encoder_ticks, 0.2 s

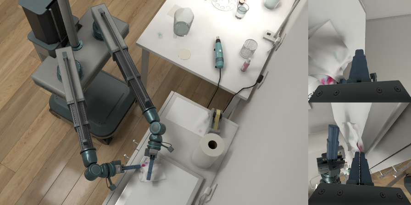R joints 43 100 100 61 -89 -162, 634 -436 840, 62 62 -48, -53 -12 -84, 2. L joints -36 159 162 58 -40 -155, 711 -462 875, 31 -89 -34, 10 -32 94, 0. Torso joints 467. Camera 811 -786 2423, -16 40 -90, 87 49 6
2542,100,100,2743,1039,203,2,1643,159,162,2713,1595,281,0,467

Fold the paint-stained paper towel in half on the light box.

2541,100,100,2740,1039,203,0,1645,160,163,2719,1587,275,0,466
